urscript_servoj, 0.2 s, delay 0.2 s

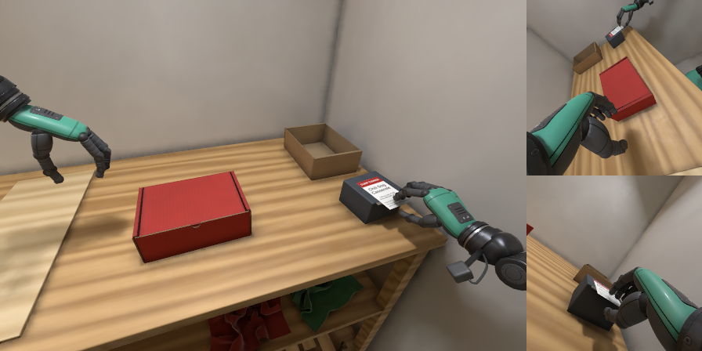R joints 63 87 -86 107 -89 -26 168, 562 -349 929, 74 22 -64, 61 19 77, 25, tips 15 27 124, 21 67 126, 4 66 125, -12 67 121, -27 69 109. L joints 74 52 -34 70 91 -102 -51, 547 355 1043, -8 5 -100, -40 91 8, 53, tips 15 -13 125, 21 -81 125, 4 -81 125, -12 -82 122, -27 -83 109. Torso joints 241. Base. Head -1 27. Camera 149 -2 1310, 82 -2 -57, -3 -100 0
servoj([1.0999, 1.5208, -1.5037, 1.8695, -1.5500, -0.4594, 2.9404]) # right
rq_move(189) # right
set_thumb([0.015, 0.027, 0.124]) # right
set_index([0.021, 0.067, 0.126]) # right
set_middle([0.004, 0.066, 0.125]) # right
set_ring([-0.012, 0.067, 0.121]) # right
set_little([-0.027, 0.069, 0.109]) # right
servoj([1.2926, 0.9029, -0.5944, 1.2188, 1.5942, -1.7761, -0.8850]) # left
rq_move(115) # left
set_thumb([0.015, -0.013, 0.125]) # left
set_index([0.021, -0.081, 0.125]) # left
set_middle([0.004, -0.081, 0.125]) # left
set_ring([-0.012, -0.082, 0.122]) # left
set_little([-0.027, -0.083, 0.109]) # left
set_torso([0.241])
set_base([0.000, 0.000, 0.0000])
set_head([-0.0257, 0.4793])

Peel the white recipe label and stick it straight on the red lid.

servoj([1.1050, 1.4871, -1.4926, 1.8419, -1.5308, -0.4448, 2.9215]) # right
rq_move(188) # right
set_index([0.021, 0.067, 0.125]) # right
set_middle([0.004, 0.067, 0.125]) # right
set_ring([-0.012, 0.068, 0.121]) # right
set_middle([0.004, -0.081, 0.126]) # left
set_ring([-0.013, -0.082, 0.122]) # left
set_head([-0.0251, 0.4814])
